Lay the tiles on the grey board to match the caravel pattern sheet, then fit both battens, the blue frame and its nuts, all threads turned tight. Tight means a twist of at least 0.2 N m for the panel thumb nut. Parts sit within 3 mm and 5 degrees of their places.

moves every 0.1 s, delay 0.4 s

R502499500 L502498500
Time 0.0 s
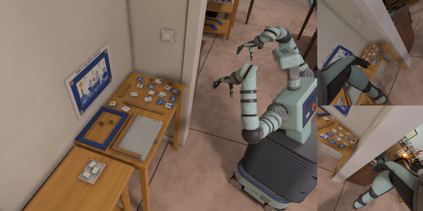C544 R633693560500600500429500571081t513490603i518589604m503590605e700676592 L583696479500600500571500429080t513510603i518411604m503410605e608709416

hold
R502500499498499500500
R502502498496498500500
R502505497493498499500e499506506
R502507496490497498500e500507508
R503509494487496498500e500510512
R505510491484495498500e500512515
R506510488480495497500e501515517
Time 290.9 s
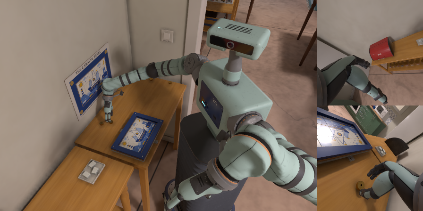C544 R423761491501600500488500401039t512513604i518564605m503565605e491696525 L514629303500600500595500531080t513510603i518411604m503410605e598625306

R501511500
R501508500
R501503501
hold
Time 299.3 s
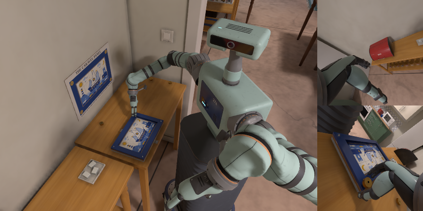C544 R461761504500600500498500400050t513508605i518570605m503571605e522691551 L514629304500600500595500531080t513510603i518411604m503410605e598625307

R500498500501442500500
R500498500501442499500
R500498500501442499500
R500498501501442500500
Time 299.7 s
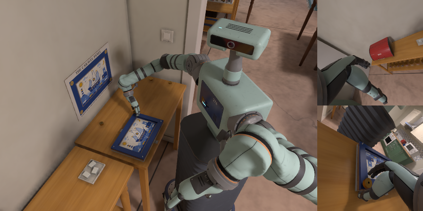C544 R461761504499600500551500414050t513508605i517570605m503571605e511693544 L514629304500600500595500531080t513510603i518411604m503410605e598625307

R500498501501442500500
R500498500501446500500e493499493
R500499499501466500500
hold
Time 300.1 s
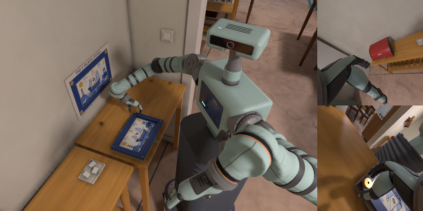C544 R461761504500600499600500495050t513508605i517570605m503571605e499694534 L514629303500600500595500531080t513510603i518411604m503410605e598625306

hold
R501499501500500500500
R502499502
R509500505
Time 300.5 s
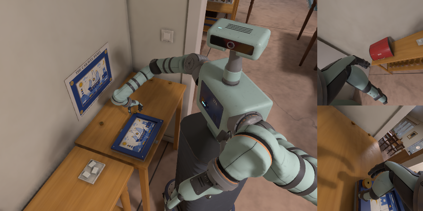C544 R460761504500600500584500555050t513508605i517570605m503571605e495694531 L514629303500600500595500531080t513510603i518411604m503410605e598625307

R515501509
R510500513
R504499515
R508499514t501505500
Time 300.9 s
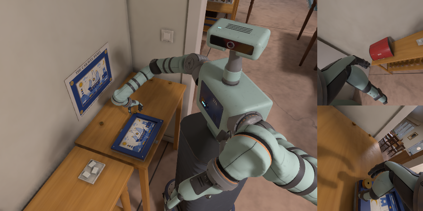C544 R461761505500600500584500555050t513508605i517570605m503571605e496694531 L514629303500600500595500531080t513510603i518411604m503410605e598625306

R513499511t501508500
R517499503t499511500
R517499494t496511500
R511499486t493509500
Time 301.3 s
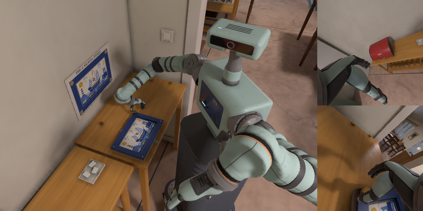C544 R464761510500600500584500555057t512501604i517570605m503571605e499693535 L514629303500600500595500531080t513510603i518411604m503410605e598625306

R502499481t491505500
R491499484t492499500
R484499492t493494500
R484499501t497490500
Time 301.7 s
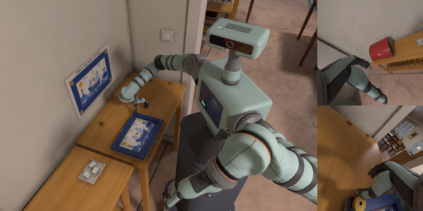C544 R470761510499600500584500554046t519512604i517570605m503571605e503692539 L514629304500600500595500531080t513510603i518411604m503410605e598626306

R486499510t502487501
R494500516t505489501
R502499518t509493501
R511499514t511500501
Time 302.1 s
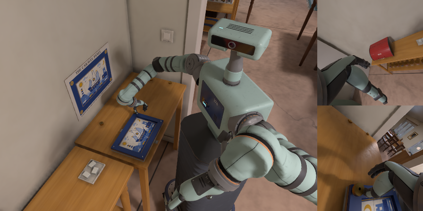C544 R467761505500600500584500555040t506518603i517570605m503571605e499693535 L515629303500600500595500531080t513510603i518411604m503410605e598625307

R517499508t509506501
R517499498t503509500
R513499488t497511500
R505499482t495509500
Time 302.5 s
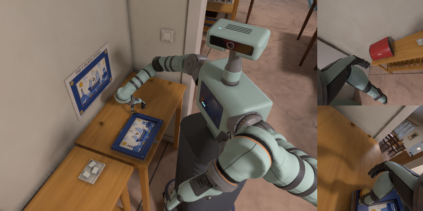C544 R465761510500600500584500555059t509499604i517570605m503571605e500692536 L514629303500600500595500531080t513510603i518411604m503410605e598625306

R496499481t491505500
R488500487t489497501
R484500495t488488502
R485500503t486480502
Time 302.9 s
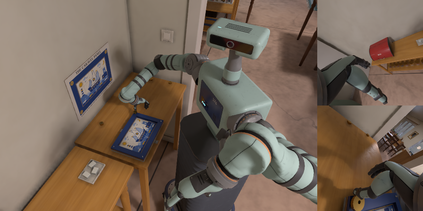C544 R470761510499600501584500554048t526510604i517570605m503571605e502691539 L514629304500600500595500531080t513510603i518411604m503410605e598626306

R488500509t488472502
R495500512t492467502
R502500511t497463501
R509501504t500464499
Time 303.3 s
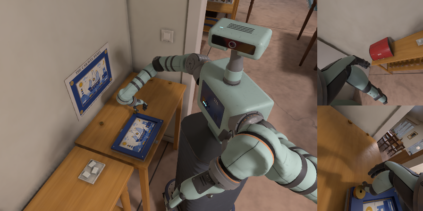C544 R467761507500600500584500554027t516531601i517570605m503571605e499692535 L515629304500600500595500531080t513510603i518411604m503410605e598625307

R513502497t502467497
R510502488t502471496e502505499
R504501481t500476495e496507493
R494501480
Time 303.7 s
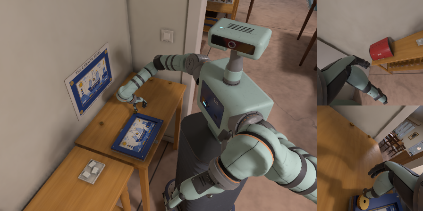C544 R467761512499600500584501555042t506516604i517570605m503571605e501691538 L515629304500600500595500531080t513510603i518411604m503410605e598625307

R484501483t494477495
R479501493t499478496
R483500503500500499500t502496499
R492499512t502512503
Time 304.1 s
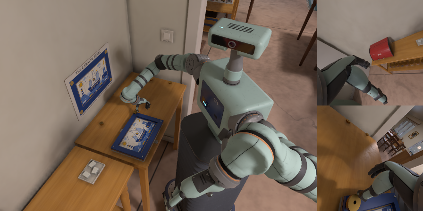C544 R472761509499600500584501554048t515510605i517570605m503571605e502692539 L515629304500600500595500531080t513510603i518411604m503410605e598625307

R500498516t502515504
R508498515t502515502
R513498510
R516499501t500510500
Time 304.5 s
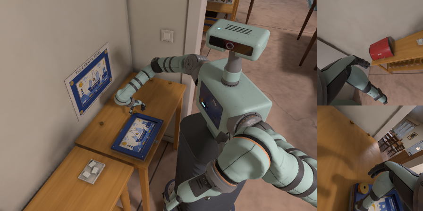C544 R464761506500600500584500555068t510490601i517570605m503571605e498693534 L513630303500600500595500531080t513510603i518411604m503410605e598625306

R516499492t496510500
R510499485t493509500
R503500481t491506500
R493500484t489499500
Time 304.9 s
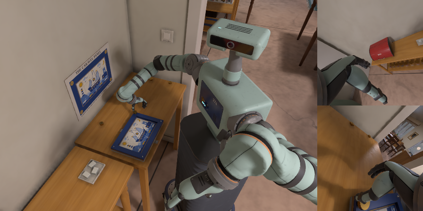C544 R467761512500600500584500554056t517502604i517570605m503571605e501692538 L514629304500600500595500531080t513510603i518411604m503410605e598626307

R486500491t490493500
R484500500t493486501
R485500508t499483502
R492500515t503483501
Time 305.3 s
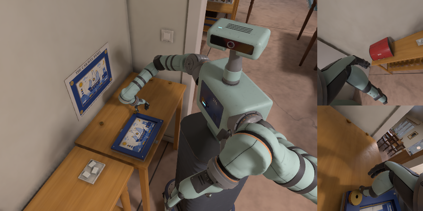C544 R470761507499600500584500554038t516520603i517570605m503571605e501692538 L515629304500600500595500531080t513510603i518411604m503410605e598625307

R500499518t511488501
R510499515t513497501e511500510
R517499509t515504502
R519500499t509510501
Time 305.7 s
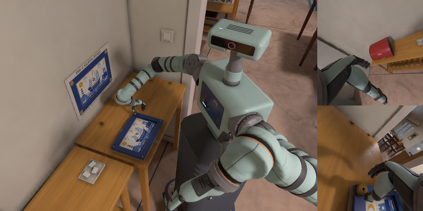C544 R465761507500600500583500555050t499508603i517570605m503571605e498693535 L515630303500600500595500531080t513510603i518411604m503410605e598625307

R516499489t501513501
R505499483t497512500
R496499482t491512501
R491499487t486509501
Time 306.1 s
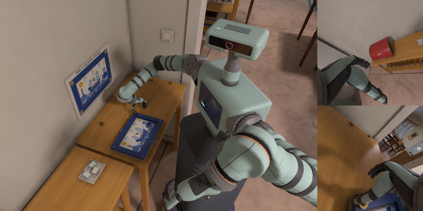C544 R468761511500600500584500554062t519496604i517570605m503571605e502692538 L514629303500600500595500531080t513510603i518411604m503410605e598626306

R488499494t483503501
R490499501t481498501
R495499508t482495501
R502499513t483496500
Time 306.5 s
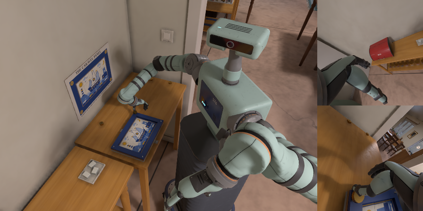C544 R468761507499600501585500553046t532512603i517570605m503571605e500692537 L514629304500600500595500531080t513510603i518411604m503410605e598626307

R509499513t483497499
R515499506
R519499498
R516499489t487508499
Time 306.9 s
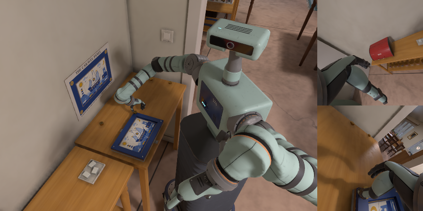C544 R464761508500600500584500554046t518512604i517570605m503571605e499693535 L514629303500600500595500531080t513510603i518411604m503410605e598626307

R511499481t484509499
R501499479t481504498
R490499484t491497499
R485499495t506496501
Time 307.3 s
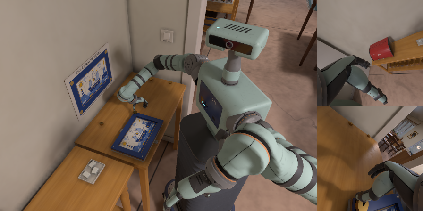C544 R469761512499600501584500554054t518504604i517570605m503571605e502691539 L514629304500600500595500531080t513510603i518411604m503410605e598626306

R485499504t511496501
R485499502t510497501
R485498497t509499501
R491498496
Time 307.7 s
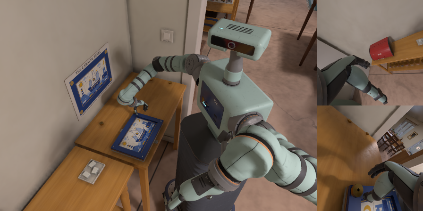C544 R468761505500600500584500554046t501512603i517570605m503571605e499692536 L515629303500600500595500531080t513510603i518411604m503410605e598625307

hold
Rt500500499
Rt499500500
Rt499502500i500497500m500497500
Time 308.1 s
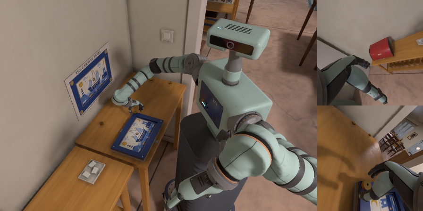C544 R461761505500600500584500555050t512508605i517570605m503571605e495693532 L514629304500600500595500531080t513510603i518411604m503410605e598626306

R501500500t500506500i500495500m500495500
R501502499t500505500i500495500m500495500
R501501499t500505500i500495500m500495500
Ri500498500m500499500
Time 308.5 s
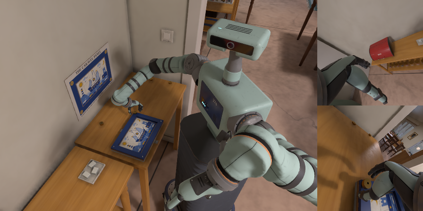C544 R460761504500600500584500555050t513508604i517570605m503571605e495693531 L514629303500600500595500531080t513510603i518411604m503410605e598626307

Rt501514498i500491499m500496499
R501499500t500502500i500498500m500499500
Rt500506499i500495499m500496500
Rt499497501i500498501m500497501
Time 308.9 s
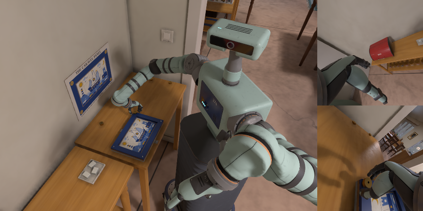C544 R461762504500600500584500555040t513513605i517565605m503565605e495693531 L514629303500600500595500531080t513510603i518411604m503410605e598626307

Ri500497500m500496500
Ri500496500m500495500
Rt500499500i500495500m500495500
Rm500495500
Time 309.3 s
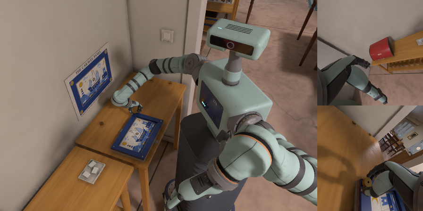C544 R461762504500600500584500555028t513520604i517559605m503562605e495694531 L514629303500600500595500531080t513510603i518411604m503410605e598626307

Ri500501500m500495500
Rm500495500
Rm500495500
Rt500504499i500497499m500499499
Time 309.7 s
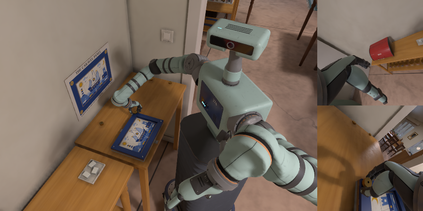C544 R461762504500600500584500555025t512518605i517555605m503556605e495694531 L514629303500600500595500531080t513510603i518411604m503410605e598626307

Rt501509499i500494499m500499499
Rt501512498i500492498m500497498
Rt501508499i500494499
Rt500506499
R501499500500504500500e502503499
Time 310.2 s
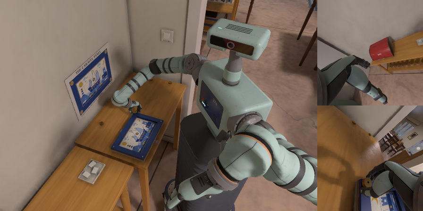C544 R461762504500600500584500555023t513518604i517555605m503553606e495694531 L514629303500600500595500531080t513510603i518411604m503410605e598626307

R501499500500522500500
R501499500499542500500
R501499500499551500500
R501499500500552500500t501507498i500494498
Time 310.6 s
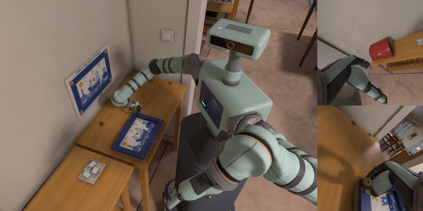C544 R461762504500600500584500554019t513522604i518554605m503553605e495694531 L514629303500600500595500531080t513510603i518411604m503410605e598626307

R501499500500552500500t502509498i499493498
R501499500500552500500t502510498
R501498500499552501500i499493498
R501499500499552501500e531500524
